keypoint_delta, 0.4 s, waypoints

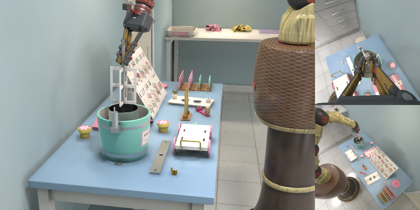R -119 300 1371, -33 85 -42, -82 -3 58, 11. Base. Camera 662, 0 33 95, 100 0 0

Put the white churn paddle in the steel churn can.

R492655496495503509513504496 B500500500
